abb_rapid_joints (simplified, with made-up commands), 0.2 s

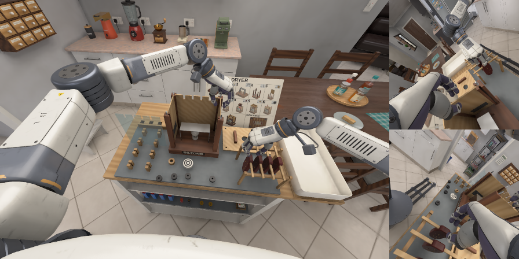R joints 59 60 -70 107 102 -63 -52, 459 -195 184, 0 0 -100, 0 100 0, 22, tips 15 28 124, 24 65 125, 6 65 125, -10 40 66, -22 39 60. L joints 90 17 -89 68 116 -61 -46, 607 -47 303, 3 -4 -100, 1 100 -4, 21, tips 15 -28 124, 24 -64 125, 7 -65 125, -10 -39 65, -21 -40 59. Torso joints 864. Base. Head 6 50. Camera 128 8 691, 64 7 -76, 11 -99 0
T_ROB_R: MoveAbsJ [59.5,60.1,-69.7,107.4,102.4,-63.4,-52.3], v10, fine, tool0;
T_ROB_R: g_MoveTo 21.5;
T_ROB_R: Set_thumb [15.1,28.4,124.4];
T_ROB_R: Set_index [23.7,65.1,125.5];
T_ROB_R: Set_middle [6.5,64.7,125.2];
T_ROB_R: Set_ring [-9.7,40.3,66.0];
T_ROB_R: Set_little [-21.5,39.1,59.8];
T_ROB_L: MoveAbsJ [90.4,16.5,-88.8,67.9,115.7,-60.9,-46.5], v10, fine, tool0;
T_ROB_L: g_MoveTo 20.9;
T_ROB_L: Set_thumb [15.1,-28.5,124.2];
T_ROB_L: Set_index [24.0,-64.1,124.8];
T_ROB_L: Set_middle [6.6,-64.7,125.5];
T_ROB_L: Set_ring [-9.5,-39.0,65.1];
T_ROB_L: Set_little [-21.3,-39.7,58.8];
Set_torso [863.8];
Set_base [0.0,0.0,0.0];
Set_head [6.1,49.7];

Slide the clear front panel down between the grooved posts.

T_ROB_R: MoveAbsJ [59.5,59.9,-69.8,107.4,102.2,-63.4,-52.1], v10, fine, tool0;
T_ROB_R: Set_thumb [15.2,29.3,123.9];
T_ROB_R: Set_index [23.7,64.5,125.5];
T_ROB_R: Set_middle [6.5,64.8,125.2];
T_ROB_R: Set_ring [-9.7,40.3,66.1];
T_ROB_R: Set_little [-21.2,39.1,59.1];
T_ROB_L: MoveAbsJ [93.8,22.3,-89.0,74.8,113.9,-59.5,-37.5], v200, fine, tool0;
T_ROB_L: g_MoveTo 21.0;
T_ROB_L: Set_thumb [15.1,-28.5,124.3];
T_ROB_L: Set_index [24.0,-65.1,125.8];
T_ROB_L: Set_middle [6.6,-64.6,125.5];
T_ROB_L: Set_ring [-10.3,-40.2,65.6];
T_ROB_L: Set_little [-21.2,-38.9,59.9];
